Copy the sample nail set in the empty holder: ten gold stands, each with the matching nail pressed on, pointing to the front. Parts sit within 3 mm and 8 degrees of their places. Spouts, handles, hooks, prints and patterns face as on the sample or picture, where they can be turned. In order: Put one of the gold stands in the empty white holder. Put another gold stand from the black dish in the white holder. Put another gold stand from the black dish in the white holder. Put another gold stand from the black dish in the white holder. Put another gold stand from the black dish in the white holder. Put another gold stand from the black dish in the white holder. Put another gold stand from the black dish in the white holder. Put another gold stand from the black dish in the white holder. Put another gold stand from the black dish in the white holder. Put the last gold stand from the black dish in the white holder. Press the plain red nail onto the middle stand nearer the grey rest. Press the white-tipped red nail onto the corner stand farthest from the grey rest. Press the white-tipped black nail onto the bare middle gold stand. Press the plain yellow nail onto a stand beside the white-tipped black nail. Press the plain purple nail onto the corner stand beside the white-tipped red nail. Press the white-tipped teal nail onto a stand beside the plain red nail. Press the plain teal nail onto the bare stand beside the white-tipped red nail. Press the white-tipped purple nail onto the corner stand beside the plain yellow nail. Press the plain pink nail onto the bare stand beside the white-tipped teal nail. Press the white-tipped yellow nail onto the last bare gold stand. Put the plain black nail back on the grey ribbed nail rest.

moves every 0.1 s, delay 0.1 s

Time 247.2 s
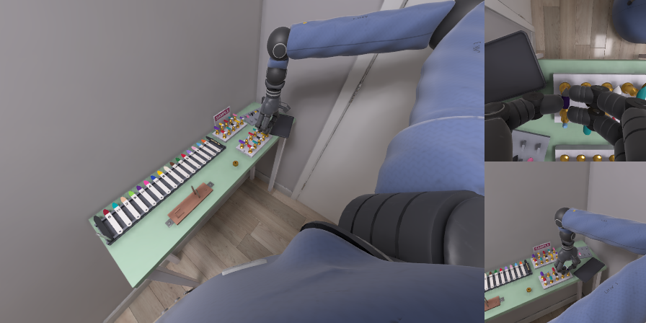C550 R537625412499600500433499425004t500486659i515513660m485513660e636516372

R499503499
R499501499
hold
hold
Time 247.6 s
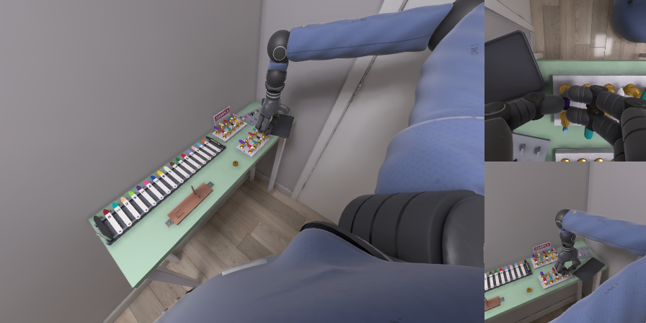C550 R537626412499600500433499425002t500487658i515512659m485512659e636516373

R500499499500501500500
R500499499499501501500
Rt500499500i500501500m500501500
Rt500497500i500503500m500503500
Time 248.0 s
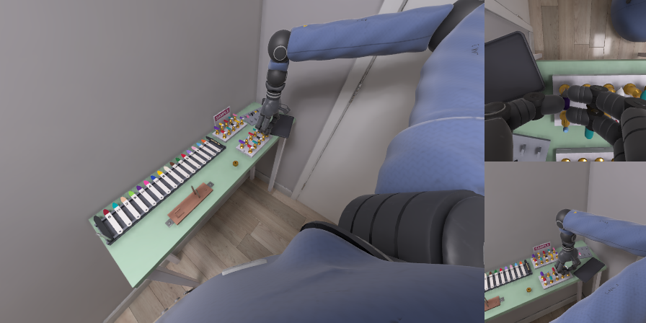C550 R537626412498600499433498426002t500487658i515511659m485512659e636517372

Rt500496500i500504500m500504500
R499498499t500496500
Rt500497501i500503501m500503501
hold
